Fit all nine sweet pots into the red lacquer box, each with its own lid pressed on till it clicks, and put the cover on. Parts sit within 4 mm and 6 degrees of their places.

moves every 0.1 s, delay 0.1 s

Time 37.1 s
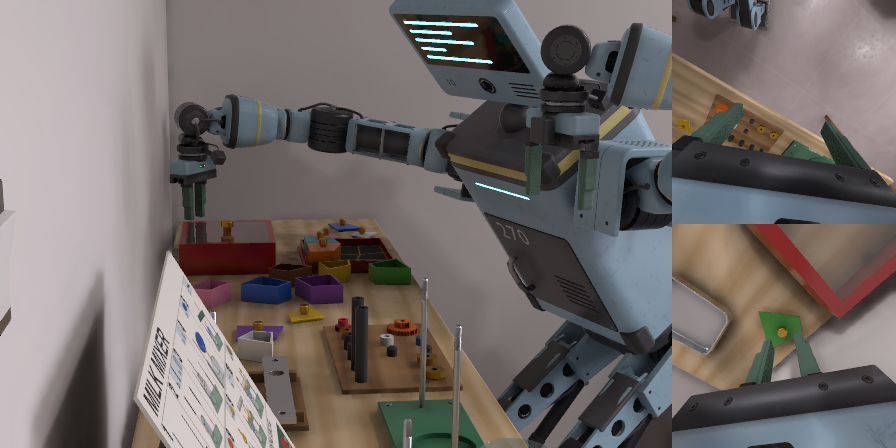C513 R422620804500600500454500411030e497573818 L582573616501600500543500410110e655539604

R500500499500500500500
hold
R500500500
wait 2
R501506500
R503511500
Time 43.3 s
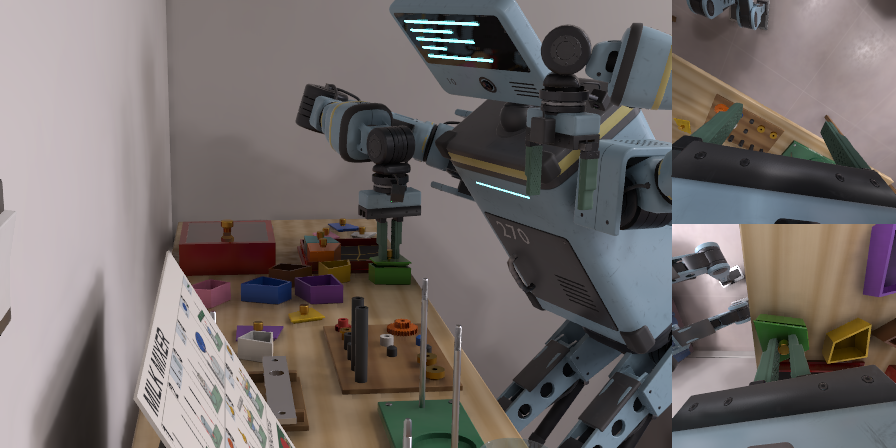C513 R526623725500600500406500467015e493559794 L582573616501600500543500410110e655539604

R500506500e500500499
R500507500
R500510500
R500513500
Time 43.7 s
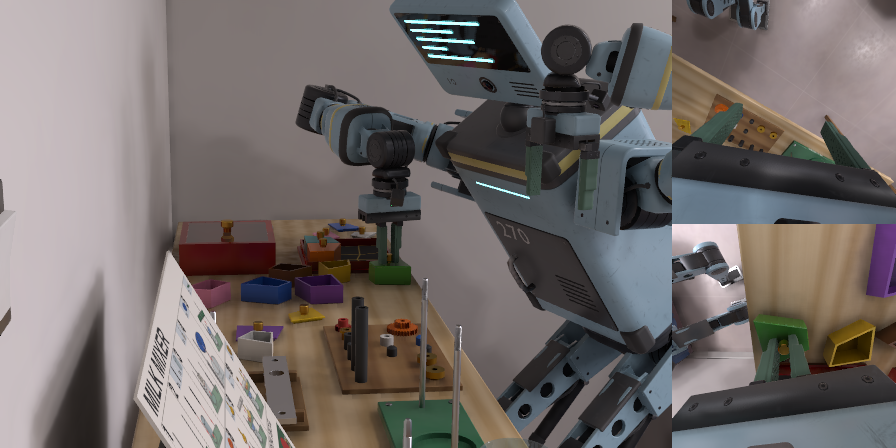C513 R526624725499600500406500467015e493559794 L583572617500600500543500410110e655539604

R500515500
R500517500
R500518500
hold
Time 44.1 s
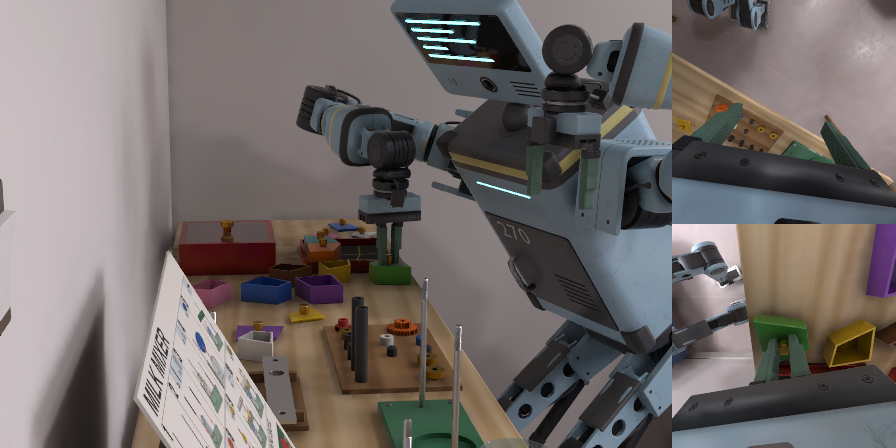C513 R526624725499600500406499467015e493559794 L583572617500600500543500410110e655539604

R498501499500500500500
hold
hold
R502501501
hold
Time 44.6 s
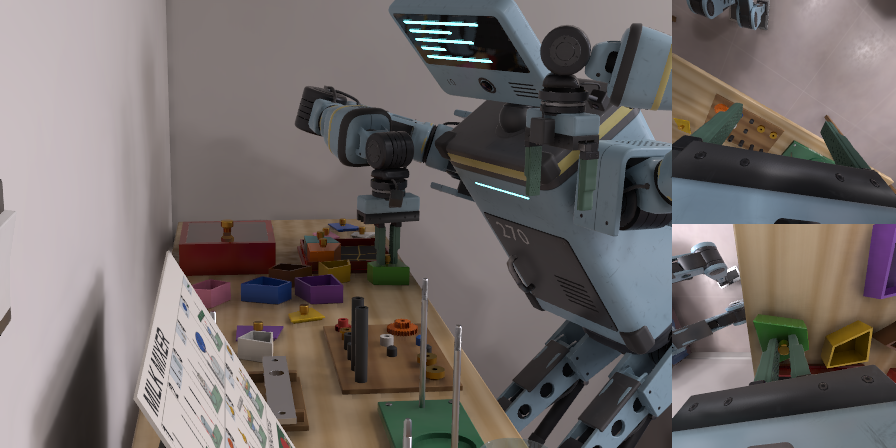C513 R525624725499600500406499467015e493560794 L582573616501600500543500410110e655539604

hold
R500497501500501499500
R499492502500504499500
R496479506500511500500
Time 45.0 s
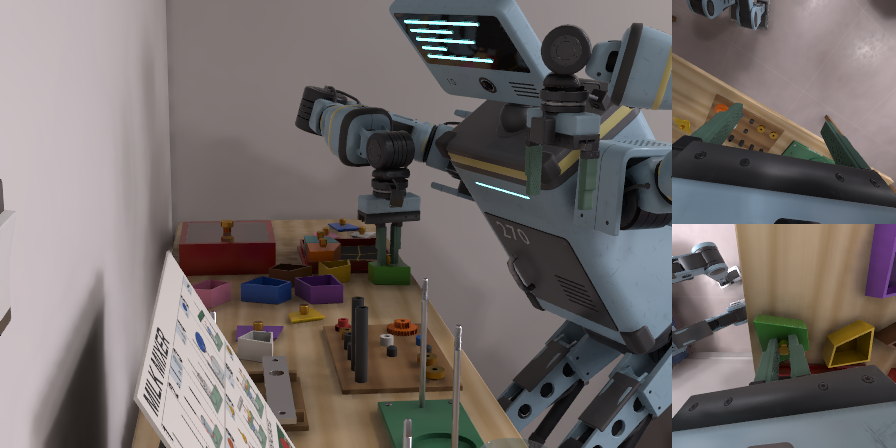C513 R525624725500600500405500468015e493559795 L582573616501600500543500410110e655539604

R493468510501519500500
R490462515501529500500
R489464519500536500500e511491526
R488475521500540500500
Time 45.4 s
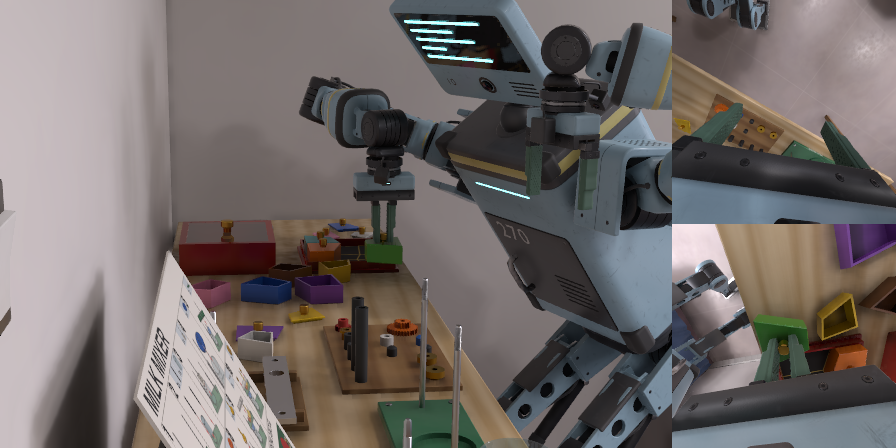C513 R522610730500600500400500501015e497554804 L582573616501600500543500410110e655539604

R487487521500541500500e508504525
R486495521501541501500e506509523
R486498521501541501500
R487500522501541500500
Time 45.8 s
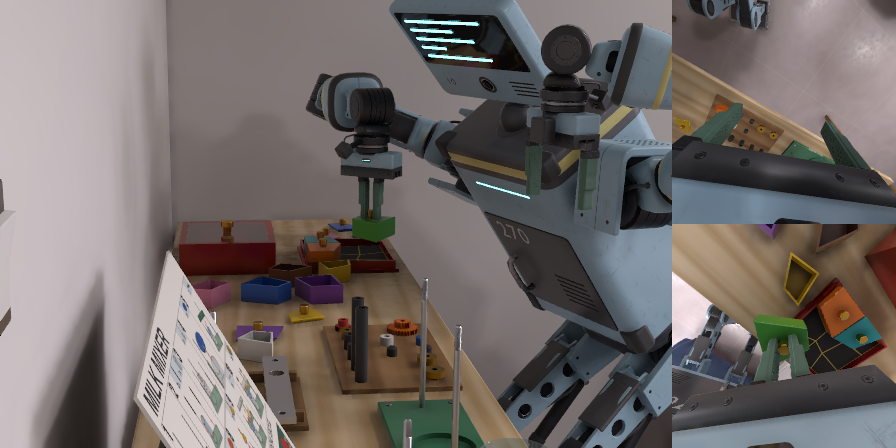C513 R516605739500600500419500559015e500556815 L582573616501600500543500410110e655539604

R487500521500541500500
R488501520500538501500
R489502517500534501500e507511517
R492503512500525500500
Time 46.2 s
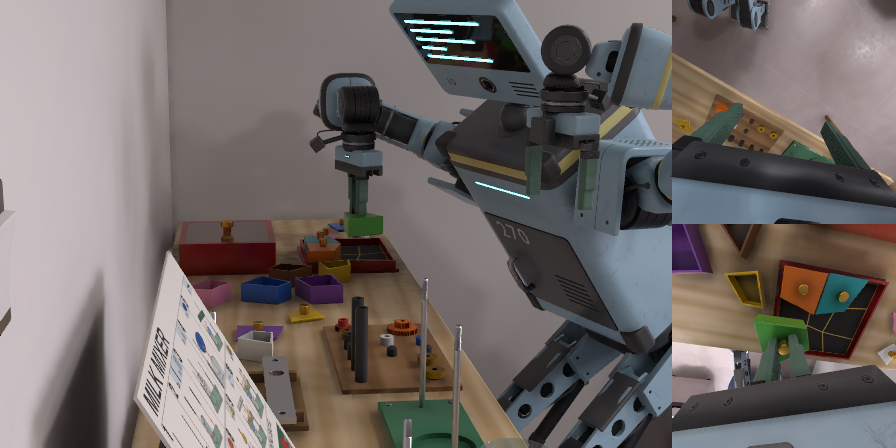C513 R510605749500600500470500596015e503560825 L582572616501600500543500410110e655539604

R495504508500515500500
R498502504501507500500
hold
R500500499500500500500
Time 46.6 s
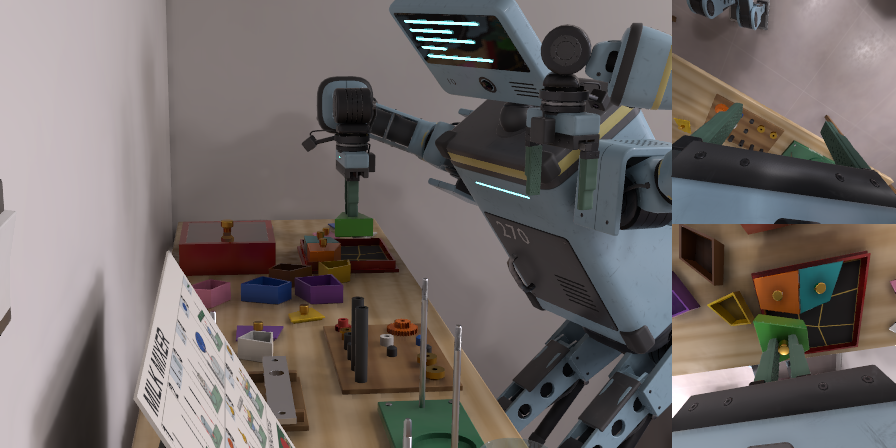C513 R508606751500600501485499599015e504561826 L582572616501600500543500410110e655539604

hold
R500500500
hold
hold
R500505500
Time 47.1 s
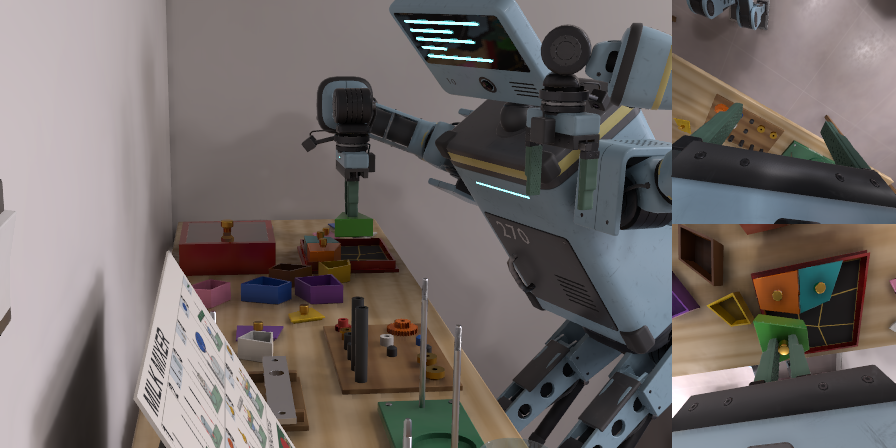C513 R508606751500600500484500599015e504562827 L582573616501600500543500410110e655539604

R501510500
R501512500
R501511500500499500500
R500510500
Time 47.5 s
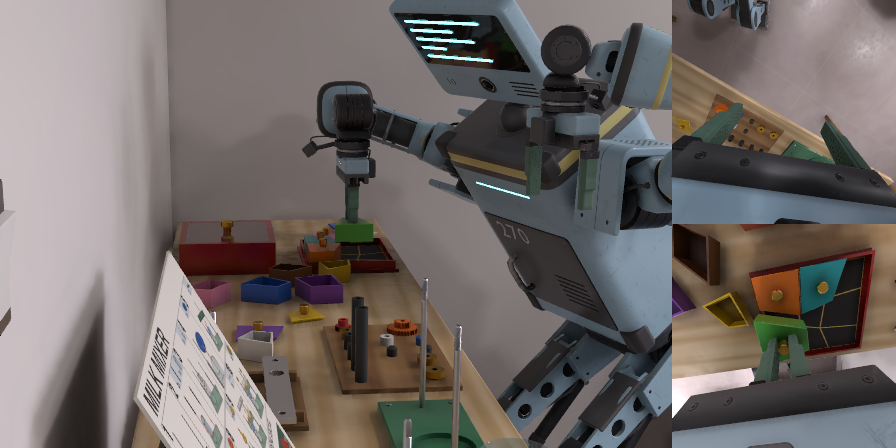C513 R508611751500600500484500599015e504564827 L582573616501600500543500410110e655539604

R500508500
R500508500
R500508500
R500509500
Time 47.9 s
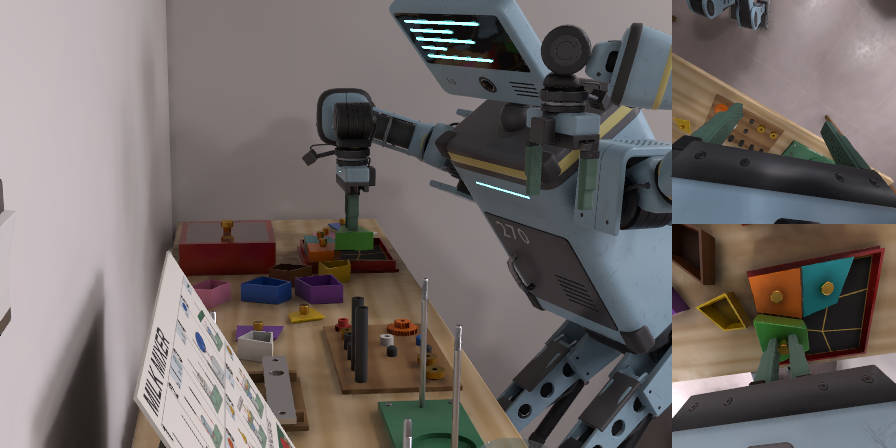C513 R508615751500600500484500599015e503565827 L582573616501600500543500410110e655539604

R500509500
R500509500
R500509500
R500509500
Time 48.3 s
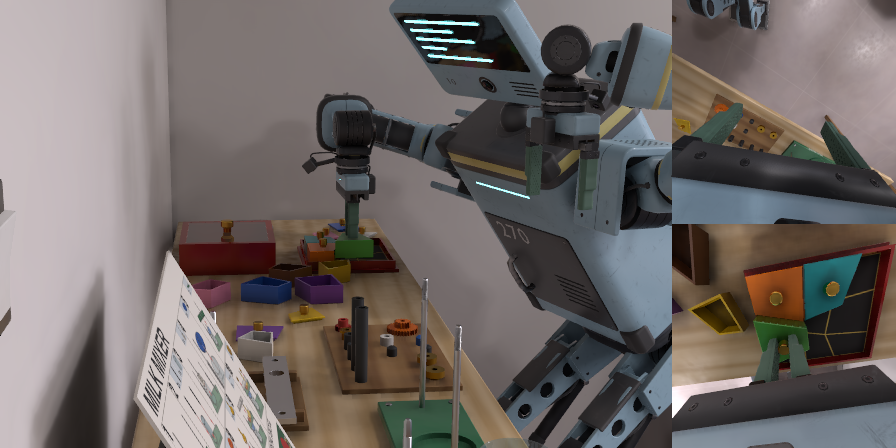C513 R508618751500600500484500599015e503567827 L582573616501600500543500410110e655539604

R500509500
R500508500
R500506500
R500504500
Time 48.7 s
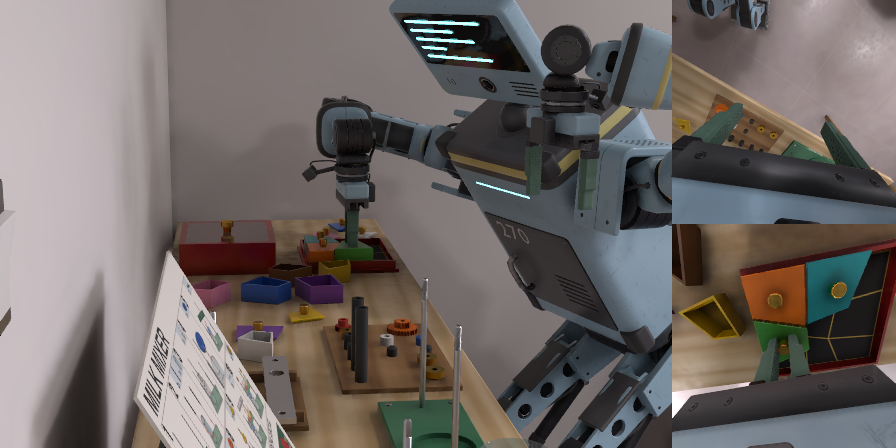C513 R508622751500600500484500599015e503569827 L582573616501600500543500410110e655539604

R500502500
R500502500
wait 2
R500501500
R500500500500500500510
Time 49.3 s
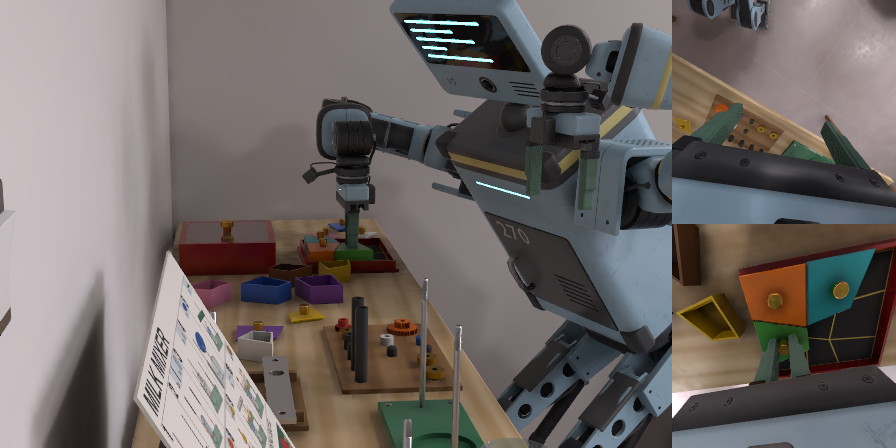C513 R508622751500600500484500599015e503569827 L582573616501600500543500410110e655539604

R500500500500500500507
hold
hold
hold
R500497500
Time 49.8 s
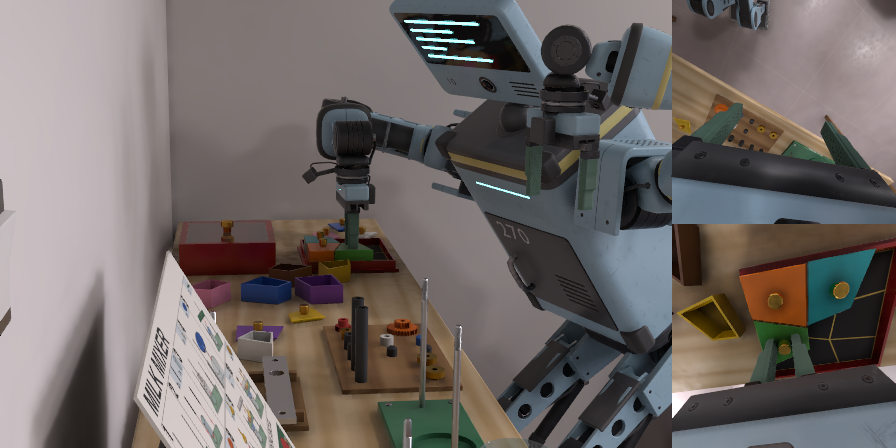C513 R508622751500600500484500599022e503569827 L582573616501600500543500410110e655539604

R500493500500500500508
R500485501
R501479501e503488499
R500482500
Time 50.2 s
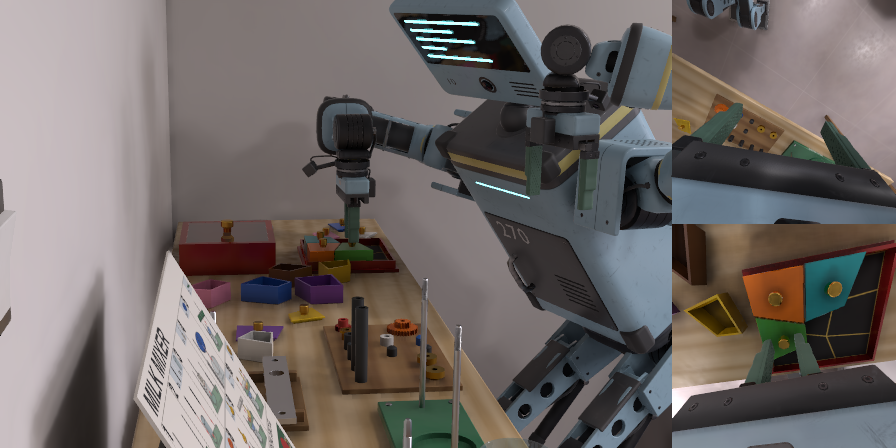C513 R508617751500600500484500599030e503566827 L582573616501600500543500410110e655539604

R500490500
R500496500
hold
hold
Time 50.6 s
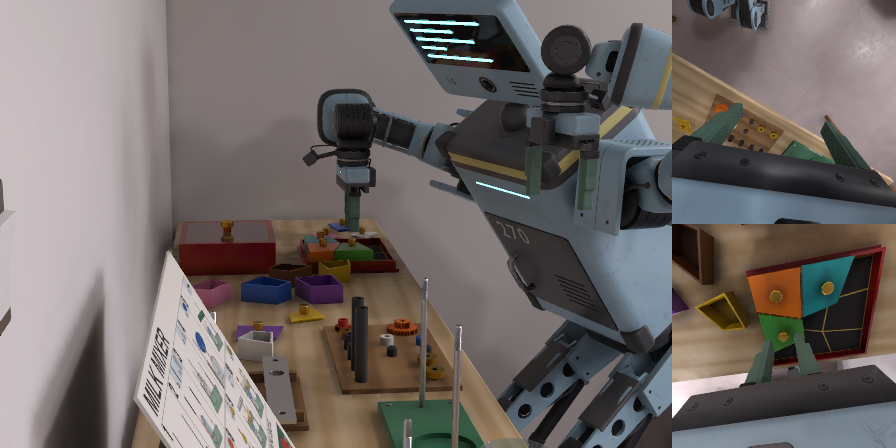C513 R508614751500600500484500599030e504565827 L582573616501600500543500410110e655539604

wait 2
B500501500
B501503499
B502507498
B504511496
B505515495
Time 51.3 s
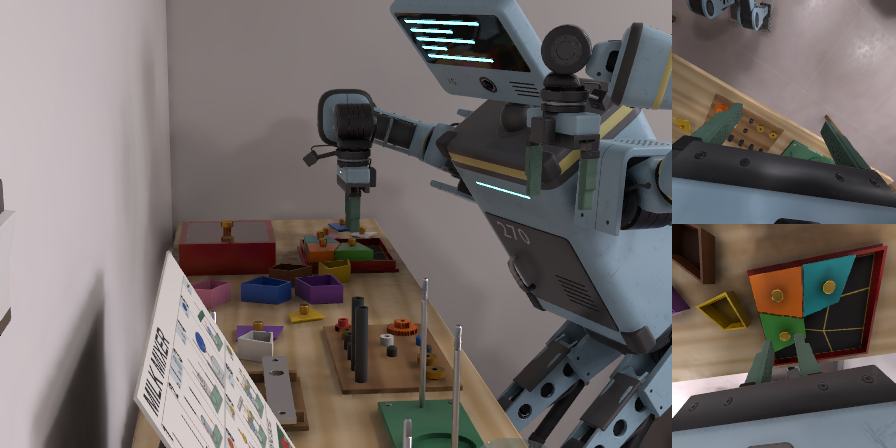C513 R509614749500600500484500599030e505565825 L582572614501600500543500410110e655539601

B506518495
B507522494
B509525493
B510528491
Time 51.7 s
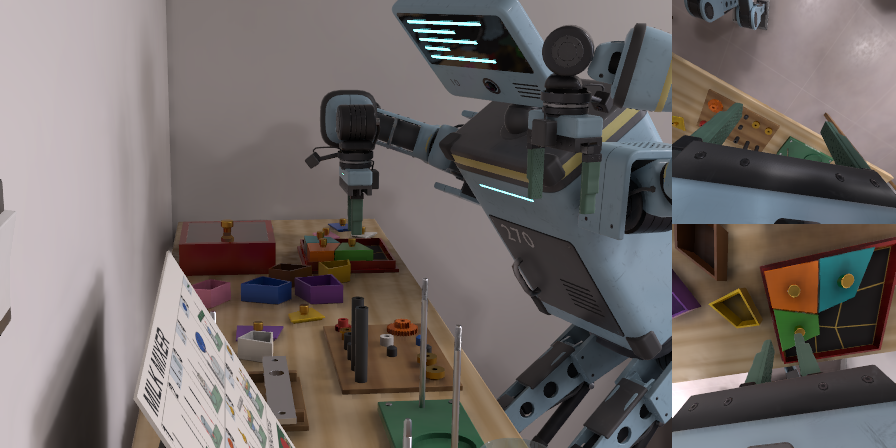C513 R510614743500600500486500599030e508565818 L581572607501600500541500409110e653539590

B510530491
B511532490
B512534490
B513536489
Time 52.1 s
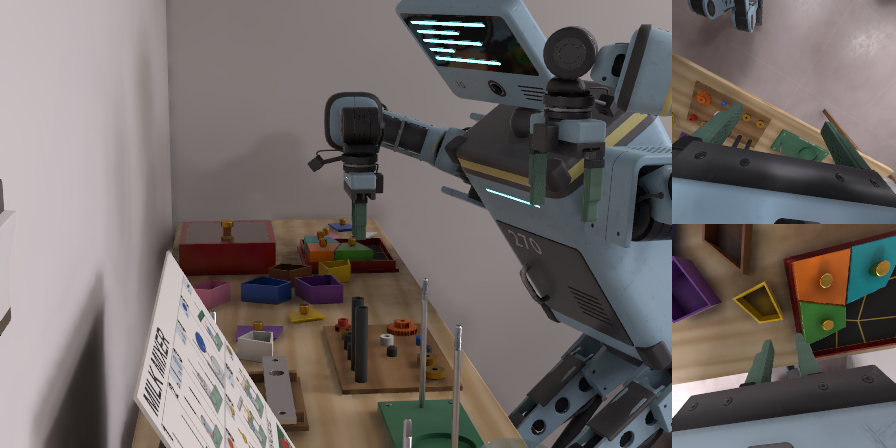C513 R512614732500600500489500599030e512565807 L579572594501600500539500408110e651539575

B513537489
B513538489
B513538488
B513539488
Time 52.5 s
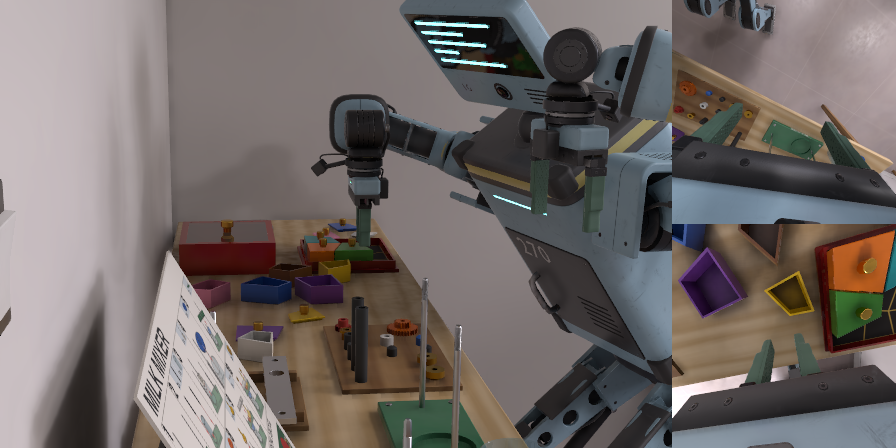C513 R514614717500600500492500600030e516565793 L576572576501600500535500406110e647539557

B513539488
B513538489
B513537489
B513535489
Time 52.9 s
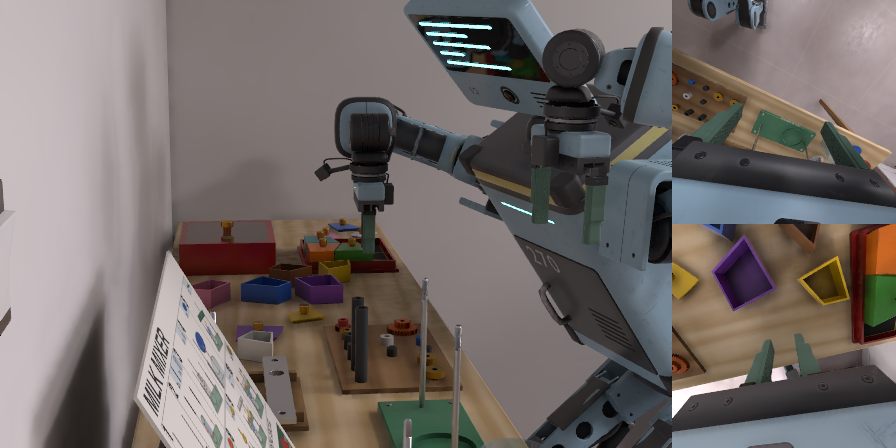C513 R516614704500600500495500600030e520565779 L573573562501600500532500405110e643539539

B512534490
B511532491
B510530491
B509527491
